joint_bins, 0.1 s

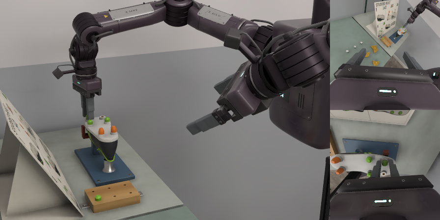R joints 120 47 -136 63 -78 28 88, 557 -462 151, 0 0 -100, 23 -97 0, 24. L joints 65 82 -29 119 -65 36 -72, 456 205 377, 36 -75 -55, -72 -60 36, 110. Torso joints 725. Base. Camera 809 945 656, -32 -89 -33, -94 34 -1

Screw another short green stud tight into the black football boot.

130 126 122 129 132 132 88 55 128 128 128 128 128 128 128 255 128 128 128 128
